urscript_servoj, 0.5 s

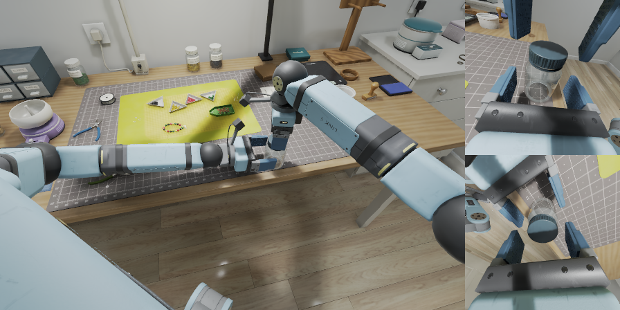R joints 67 -13 -74 58 -120 95 131, 604 185 122, 0 0 -100, 91 42 0, 74. L joints 25 49 -56 101 19 8 -151, 587 204 56, 67 -74 -9, -74 -67 0, 84. Torso joints 268. Camera 134 42 576, 56 35 -75, 53 -85 0
servoj([1.1709, -0.2243, -1.2878, 1.0076, -2.1002, 1.6552, 2.2941]) # right
rq_move(54) # right
servoj([0.4365, 0.8566, -0.9763, 1.7667, 0.3312, 0.1406, -2.6346]) # left
rq_move(27) # left
set_torso([0.268])

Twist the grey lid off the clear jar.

servoj([1.1517, -0.2270, -1.3033, 0.9872, -2.1103, 1.6263, 2.2833]) # right
rq_move(62) # right
servoj([0.4816, 0.7985, -1.0033, 1.7164, 0.3141, 0.1239, -2.6233]) # left
